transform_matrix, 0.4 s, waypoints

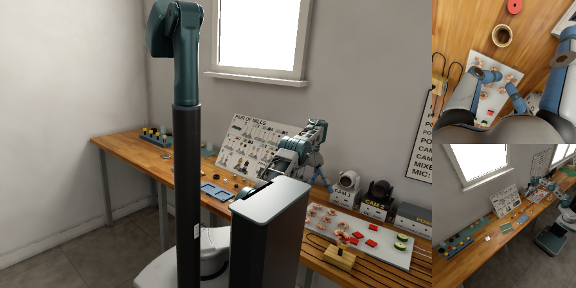R 21 -630 989, -3 8 -100, -28 -96 -7, 16, tips 0 -18 156, 123 0 139, 0 17 155, -123 0 139. Base. Camera -427 483 1558, 64 -70 -33, -73 -68 2
matrix: 0.958 -0.285 -0.027 0.021 -0.282 -0.956 0.080 -0.630 -0.048 -0.069 -0.996 0.989; gripper: 0.016; thumb: 0.000 -0.018 0.156; index: 0.123 0.000 0.139; middle: 0.000 0.017 0.155; ring: -0.123 0.000 0.139
base: 0.000 0.000 0.000

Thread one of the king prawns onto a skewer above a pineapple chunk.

matrix: 0.973 -0.226 -0.043 -0.012 -0.222 -0.971 0.089 -0.657 -0.061 -0.077 -0.995 0.932; gripper: 0.015; thumb: 0.000 -0.019 0.157; index: 0.124 0.000 0.138; middle: 0.000 0.019 0.157; ring: -0.124 0.000 0.138
